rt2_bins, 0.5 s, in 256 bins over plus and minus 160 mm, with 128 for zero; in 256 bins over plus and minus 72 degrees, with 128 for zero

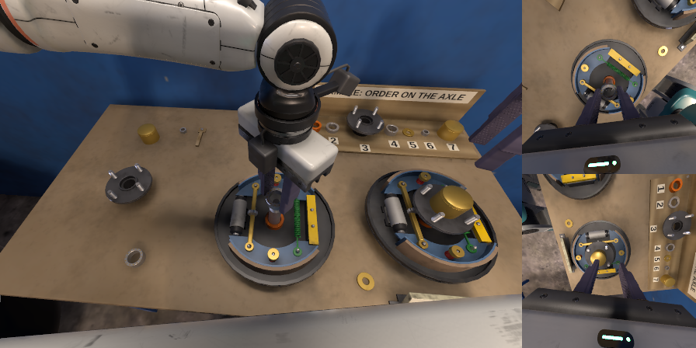R 359 -381 237, 0 0 -100, 91 -40 0, 47. L 342 -48 159, 0 0 -100, -81 -59 0, 38. Base. Head -4 54. Camera 143 -5 507, 58 -4 -81, -7 -100 0

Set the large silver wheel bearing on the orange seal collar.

0 128 128 128 128 128 128 162 128 128 97 128 128 128 199 128 128 128 128 128
